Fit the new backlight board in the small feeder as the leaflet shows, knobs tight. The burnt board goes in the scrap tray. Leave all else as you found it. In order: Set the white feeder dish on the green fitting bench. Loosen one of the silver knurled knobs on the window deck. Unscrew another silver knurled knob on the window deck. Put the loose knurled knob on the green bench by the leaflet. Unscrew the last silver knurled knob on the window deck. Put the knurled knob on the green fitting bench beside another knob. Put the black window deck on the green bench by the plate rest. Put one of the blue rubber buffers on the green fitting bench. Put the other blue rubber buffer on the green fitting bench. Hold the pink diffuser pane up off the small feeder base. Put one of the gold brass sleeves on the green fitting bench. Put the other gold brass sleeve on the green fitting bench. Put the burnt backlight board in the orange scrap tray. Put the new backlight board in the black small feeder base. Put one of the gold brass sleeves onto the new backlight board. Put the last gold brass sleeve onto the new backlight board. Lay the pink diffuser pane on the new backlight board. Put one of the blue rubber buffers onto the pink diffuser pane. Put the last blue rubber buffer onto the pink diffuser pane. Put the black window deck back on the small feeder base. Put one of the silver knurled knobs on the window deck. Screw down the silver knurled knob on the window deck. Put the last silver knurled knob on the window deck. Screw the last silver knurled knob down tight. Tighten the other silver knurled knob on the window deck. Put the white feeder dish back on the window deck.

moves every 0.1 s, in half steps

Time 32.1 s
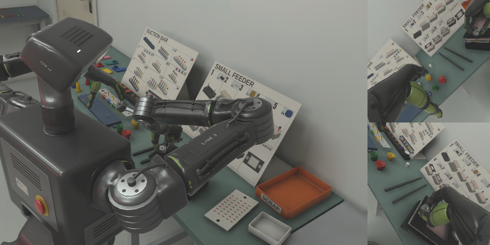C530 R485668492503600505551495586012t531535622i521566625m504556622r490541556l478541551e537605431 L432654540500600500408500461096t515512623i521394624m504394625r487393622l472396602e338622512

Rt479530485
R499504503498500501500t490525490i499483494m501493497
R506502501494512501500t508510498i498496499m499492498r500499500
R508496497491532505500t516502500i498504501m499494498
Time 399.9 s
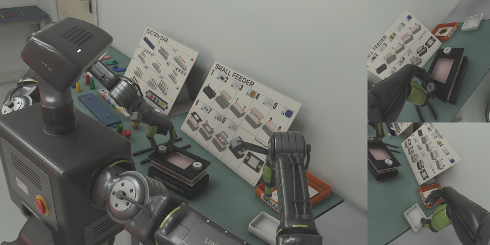C530 R554653428500600500530500596040t515519624i524574625m506574625r490540566l479540559e537624333 L484667493502600501404503471020t516470624i523433625m505436624r490458557l478459551e400595531

L500500496495440508500t501503500i500497500m499497500e564476482
L499500498498408504500t501504500i500495500m499496500
L498498501500392500500t501508500i500493500m501493500r499500503l500500502e610472458
L498498501502394499500t499507501i500493500m502494501r499501504l501502503
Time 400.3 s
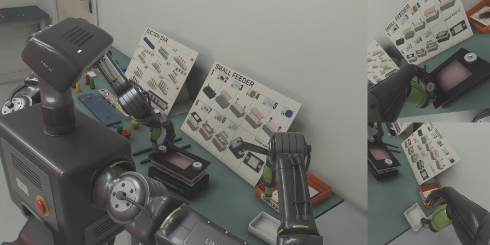C530 R554653428500600500530500596040t515519624i524574625m506574625r490540566l479540559e537624333 L484667493500600499442499418033t516476624i523427625m505430624r490459558l478460553e417590525

L498498501502428499500r499501507l501501505
Li500501500
L497498502500494500500i500503500r500500504l500500503
Li500503500
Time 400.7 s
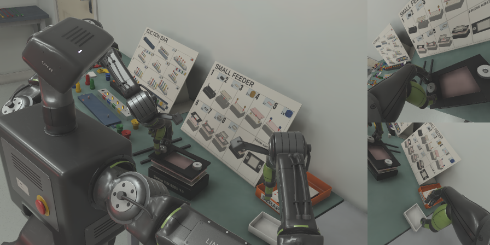C530 R554653428500600500530500596040t515519624i524574625m506574625r490540566l479540559e538624333 L484667493500600500462500408037t516479625i523427625m506428625r490460565l479461558e425589522

Lt499494500i500504500m501504500r500500502l500500502
L499502498506500499500t499488500i500511500m501512500
L499506498510502496500t500489500i500511500m500511500
L496508500508502497500t501494499i500502500m500502500
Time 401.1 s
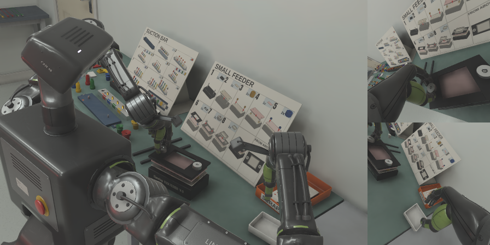C530 R554653428500600500530500596040t515519624i524574625m506574625r490540566l479540559e537624333 L484667493502600504461504408023t514473625i524434626m506435626r490460566l478461560e427589521

Lt502483495i499505498m499505497r500500498l501500498
Lt504469488i498513495m499512493r500500497
L498508504500502500500t505462482i497519493m499517491r500500497l501500497
Lr500500497
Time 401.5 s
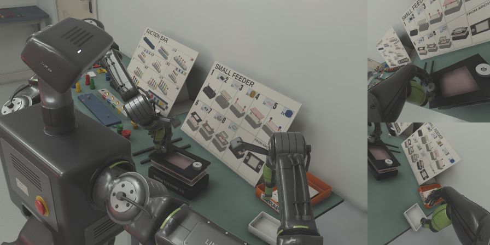C530 R554653428500600500530500596040t515519624i524574625m506574625r490540566l479540559e537624333 L484667492502600504460505408019t515469624i523434625m506436624r490460563l479461557e427589521

L498506504503508501500t505463482i497520493m500517492r500500497l501500497
L498506504503534501500i498520493r500500497e474500511
L498506504500564500500r500500497l500500498
L499508503500580500500t502464482r500499497l500500498e419514536
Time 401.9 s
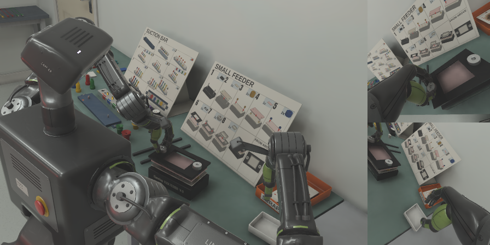C530 R554653428500600500529500596040t515519624i524574625m506574625r490540566l479540559e538624333 L483667493503600504440505420018t518468624i524434625m507436624r490460560l479461554e420589524

L500508500500584500500e413518535
L500508500501586502500t500464483r500499498l500499498e412522529
L501506497500582500500e419522522
L500506496500554500500
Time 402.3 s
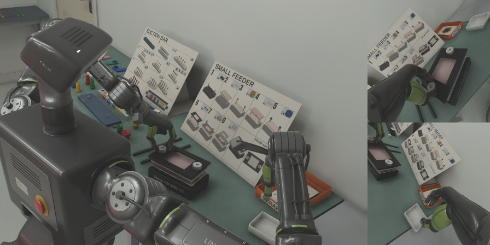C530 R553653429500600500530500596040t515519624i524574625m506574625r490540566l479540559e537625333 L483667494505600502404505473018t519468624i524434625m507436624r490459557l479460552e401592529

L500506496499524498500t498464483m499517493r500499499l500499499
hold
hold
L500504493497490507500t498470487i497517494m499513494l500499500
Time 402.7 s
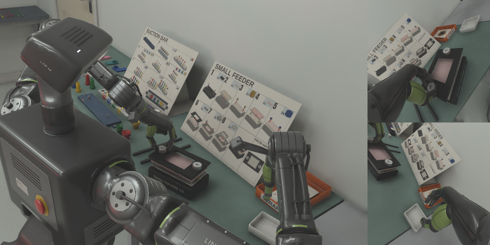C530 R554653428500600500530500596040t515519624i524574625m506574625r490540566l479540559e537624333 L484667494505600501403505476018t518468624i524434625m506437625r490458557l478459551e399593530

L501500494496470512500t499488496i499506498m500505498l500499500
L500500496496438509500t501501500i500499500m500499500l500501500e566474481
L499500498499410503500t503503500i500497500m501497500l500501500
L499500498500394500500t504504500i500495500m500496500e608472457
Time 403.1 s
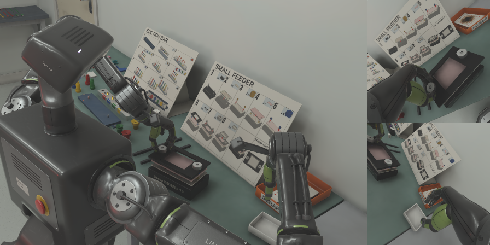C530 R554653428500600500530500596040t515519624i524574625m506574625r490540566l479540559e537624333 L484667493500600500427499432025t518472624i524432625m506433625r490458557l478459551e412589526

L500498500499392498500t501508500i500492500m500493500r500501504l500500501
L498496501502428499500t498509500i500494500l501501505
L496498500503472501500t497505500i500499500m500497500r500503504
Lt498501500r500501505
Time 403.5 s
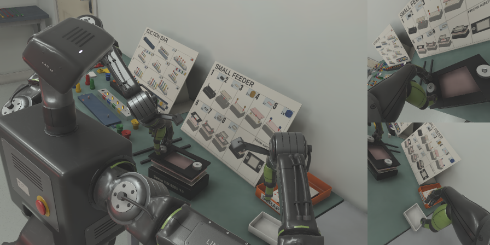C530 R554653428500600500530500596040t515519624i524574625m506574625r490540566l479540559e538624333 L484667493500600500462500408038t516480624i524426625m506427625r490460561l479460556e426586519

Ll500500502
Lt499495500i499504500m500504500r500499504l500501504
L499502498503500498500t499489500i499511500m500511500
L499506498509500495500t499489500i500511500m500511500
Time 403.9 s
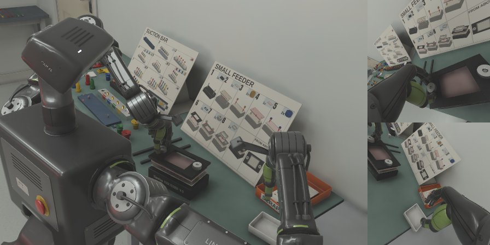C530 R554653428500600500530500596040t515519624i524574625m506574625r490540566l479540559e537624333 L484667493501600502462502408025t515474624i524433625m506434625r490460566l478461560e426586519

L497506499508502497500t500497500i500501500m500501500
L497508502t502486496i499505498m500504497r500500498l501499498
Lt503472489i498513495m499512494r500500497
L498508504502502499500t505464483i497518493m499517491l501500497
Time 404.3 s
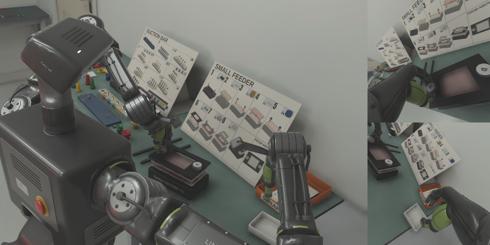C530 R554653428500600500530500596040t515519624i524574625m506574625r490540566l479540559e537624333 L484667492502600504461505408019t515469623i524434625m506436624r490460564l479460558e427586518

Lt504466484i497518493m499516492r500500497l501500497
L498506504500508500500t505465484i497520493m500517493r500500497
L498506504501534502500t505466484i498521493l500500498e472500512
L498506504501564502500r499500497l500500498
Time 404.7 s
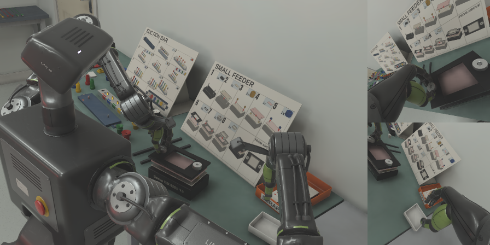C530 R554653428500600500529500596040t515519624i524574625m506574625r490540566l479540559e538624333 L483667493502600504446505416018t518469623i524434625m505437624r491460561l479461555e424586520

L499506503500580500500t502466484l500500498e422514537
L500506500500584500500
L501506497500586500500t498466484i496522492m500514494r500499498l500499498
L501506494500584500500e422520522
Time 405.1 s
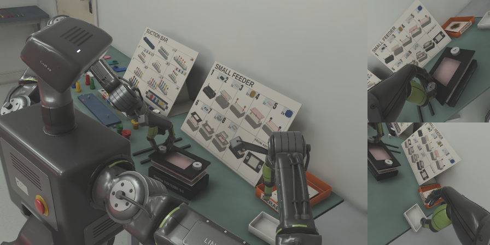C530 R553653429500600500530500596040t515519624i524574625m506574625r490540566l479540559e537624333 L483667494504600503411505455018t520468623i524433625m505439624r490460558l479460553e406589527

L501506494499556498500t496466484r500499498
hold
Lt495466484m501513494r500499499l500499499
hold
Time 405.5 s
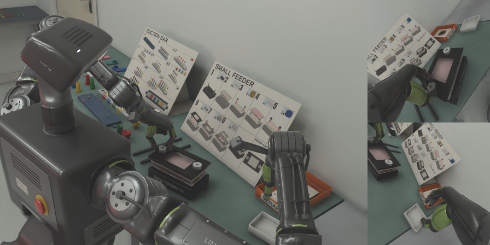C530 R554653429500600500530500596040t515519624i524574625m506574625r490540566l479540559e537624333 L484667494505600502403506477017t520469623i523433625m504439624r490458556l478459551e400590529

L500504493498502501500t497472489i498518494m501510495
L500502493497492507500t498489496i499507498m501504498
L500498493496476509500t501501500i500499500m500499500r500501500l500501501
L500498493495442508500t501503500i500497500m500497500e560476479
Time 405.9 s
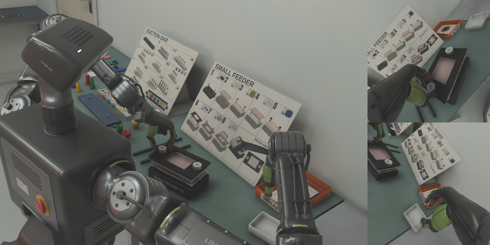C530 R554653429500600500530500596040t515519624i524574625m506574625r490540566l479540559e537624333 L484667493501600500407501463022t519471623i523432625m504436624r490459556l478459551e403588527

L500498496498412504500t501504500i500495500m499497500
L499498498500394500500t499507500i500493500m500492500r500500503l500500502e606472455
L498498501502392499500t497507501i500498500m501492501r500501504l501501503
L498498501502424499500t496504501m502495501r500501507
